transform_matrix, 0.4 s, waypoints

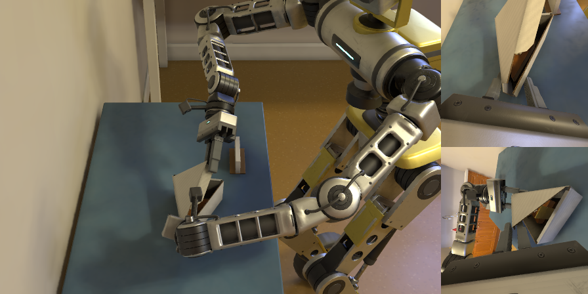R 463 41 878, 45 73 -51, 22 -65 -73, 12. L 551 118 789, -19 -73 -66, -81 50 -31, 42. Base. Camera 870 1052 1835, -30 -71 -63, -92 39 0
right matrix: 0.862 0.223 0.455 0.463 -0.215 -0.651 0.728 0.041 0.458 -0.725 -0.514 0.878; gripper: 0.012
left matrix: -0.555 -0.809 -0.193 0.551 -0.473 0.498 -0.727 0.118 0.684 -0.312 -0.660 0.789; gripper: 0.042
base: 0.000 0.000 0.000

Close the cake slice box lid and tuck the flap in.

right matrix: 0.862 0.223 0.454 0.463 -0.215 -0.651 0.728 0.041 0.459 -0.725 -0.514 0.878; gripper: 0.004
left matrix: -0.555 -0.807 -0.199 0.551 -0.472 0.503 -0.724 0.118 0.685 -0.308 -0.660 0.789
